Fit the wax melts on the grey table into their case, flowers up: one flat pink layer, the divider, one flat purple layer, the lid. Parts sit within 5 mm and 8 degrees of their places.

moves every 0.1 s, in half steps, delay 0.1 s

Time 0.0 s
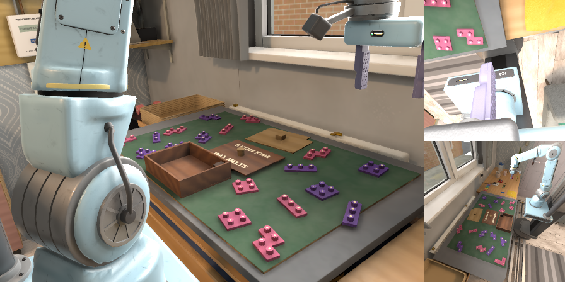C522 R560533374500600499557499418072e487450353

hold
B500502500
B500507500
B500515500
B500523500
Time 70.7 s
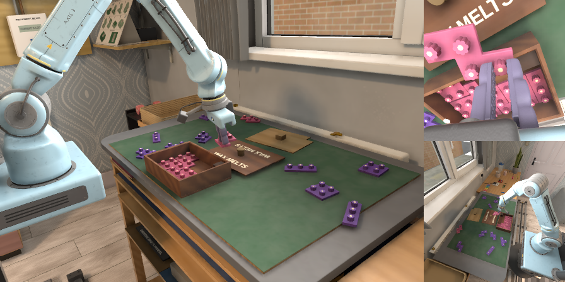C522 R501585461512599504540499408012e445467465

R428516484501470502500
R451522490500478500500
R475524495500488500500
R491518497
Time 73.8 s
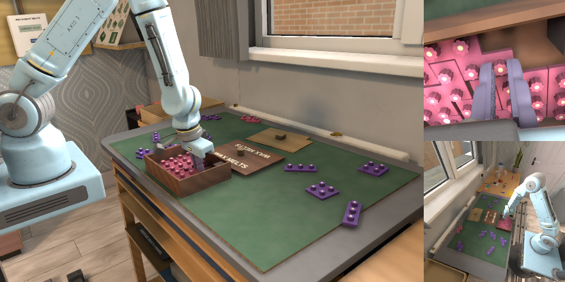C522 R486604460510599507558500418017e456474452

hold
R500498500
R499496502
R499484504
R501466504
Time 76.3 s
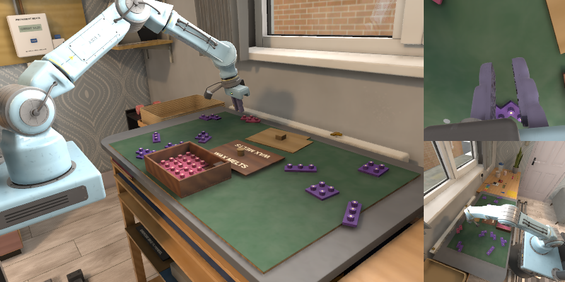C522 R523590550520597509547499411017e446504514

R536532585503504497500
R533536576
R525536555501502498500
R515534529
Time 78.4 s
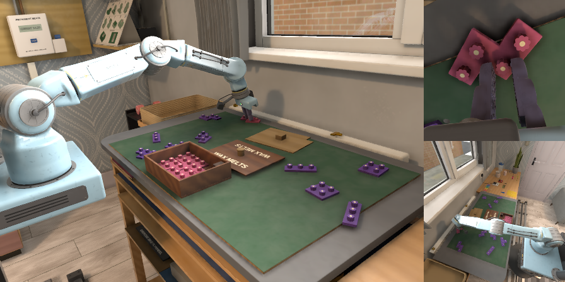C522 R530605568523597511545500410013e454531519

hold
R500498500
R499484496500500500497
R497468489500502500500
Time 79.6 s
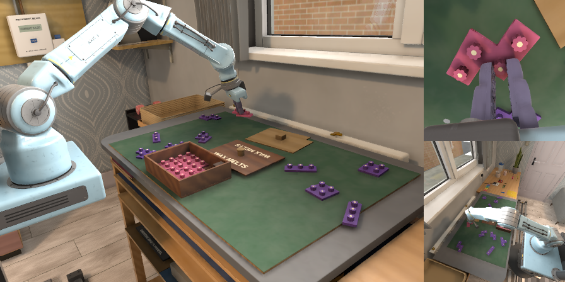C522 R519588535525597507528500404012e441494511

R467484404498516501500
R469486403498516501500
R468488401500516500500
R468492401500516500500
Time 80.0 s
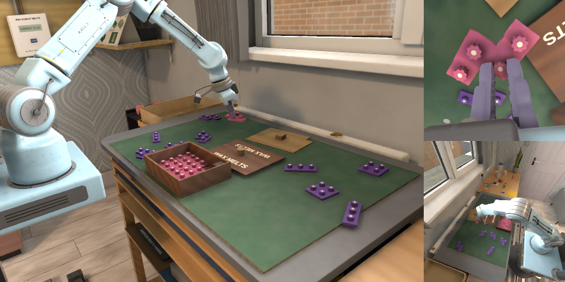C522 R512585514526596503516499401012e438482503

R466494402500516500500
R467494404498516501500e492464461
R467496404498514501500e496468457
R467498404500514500500e500470450
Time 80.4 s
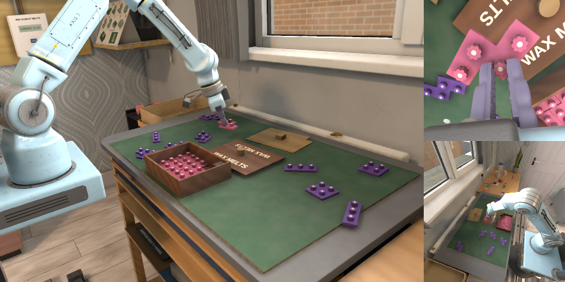C522 R504584490526596500503499400012e436473493

R468500401500516500500e504470444
R466502402500516500500
R467506404500516500500
R467510404501516502500
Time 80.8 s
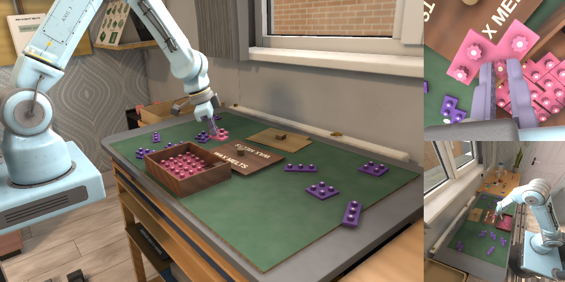C522 R498584471526596497492499400012e438467479

R469516411499514502500
R475520424498512501500
R483524451500508500500
R490524474500504500500
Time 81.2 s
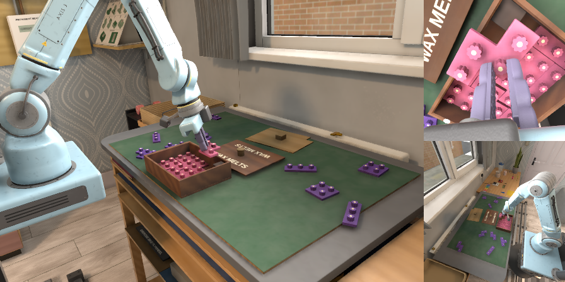C522 R492588455525597495484499401012e443465465

R497516490
hold
hold
hold
R500512500
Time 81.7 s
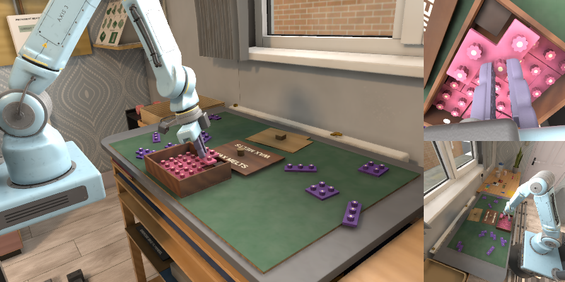C522 R492590454525597495483499401012e445466462

R500524500500502500500
R500536500
R500540500
R500536500
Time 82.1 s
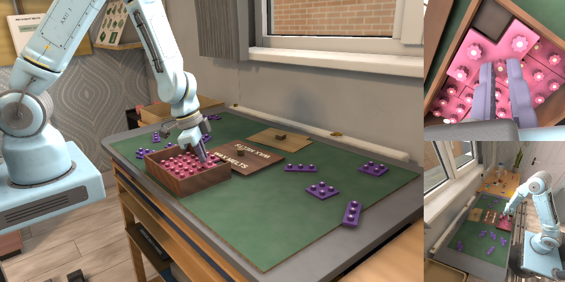C522 R491596454525597494482499402012e451470457

R500524500
R500512500
hold
hold
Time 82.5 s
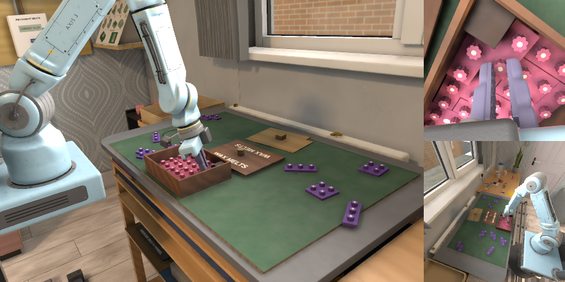C522 R491601454525597494482499402012e455473454

hold
R501500502
R501504502
R500508500
R500508500
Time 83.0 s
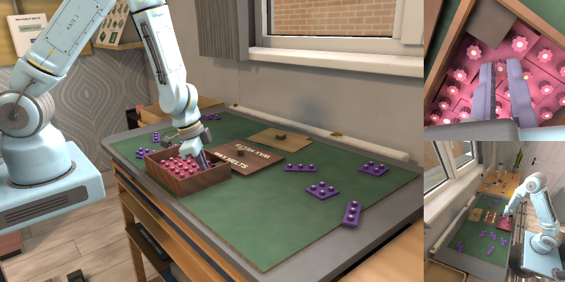C522 R492602454525597494482499402012e455473454

R500508500
R500508500
R500506500502500499500
hold
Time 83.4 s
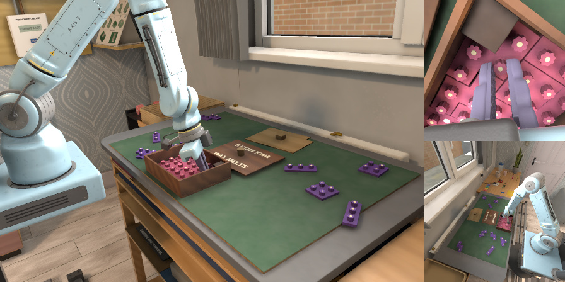C522 R492603454525597495482499402012e457475452

R500502500
hold
R500502500500500500505
hold
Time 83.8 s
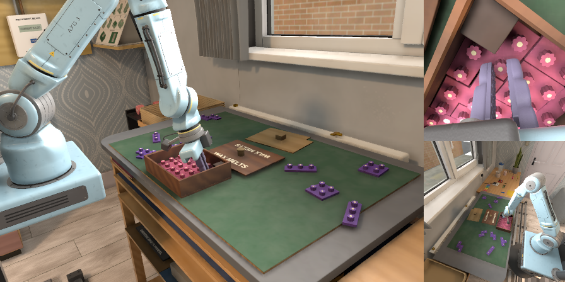C522 R492603454525597495482499402016e457475452

hold
hold
hold
R501498502
R501492502
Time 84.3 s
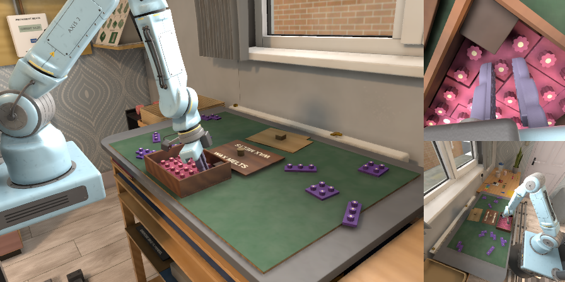C522 R492603454525597495482500402017e457475452

R501474504
R504458505500498500500
R515452516501492502500
R527452527501488504500
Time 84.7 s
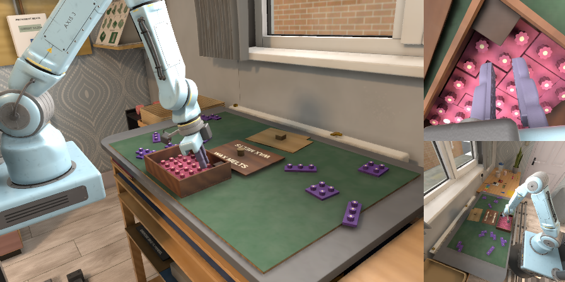C522 R494594457525597496486500401017e450470459

R539456540499484504500
R554464555500476506500
R566474568498470509500
R572484572499468511500
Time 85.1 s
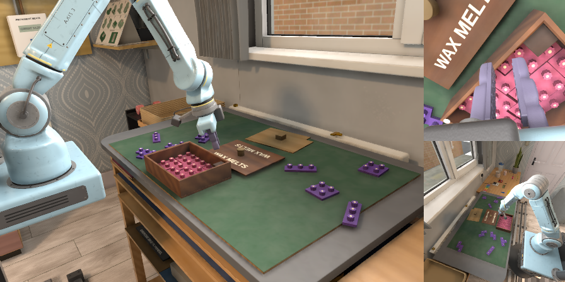C522 R505588467521598500502499400017e446471476

R571490577499466511500
R573496574498466509500
R573502576498466509500
R573506576498466509500
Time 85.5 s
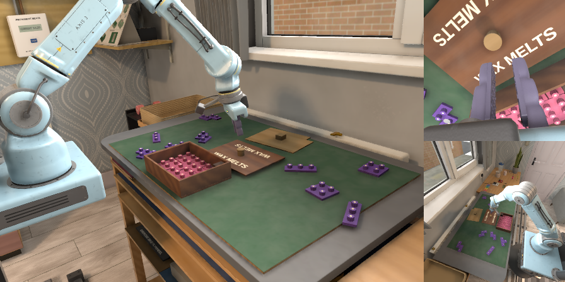C522 R522587486511599503531499405017e453481483

R573510574497468509500
R571512575496468507500
R569516571498468507500
R565518564498472507500
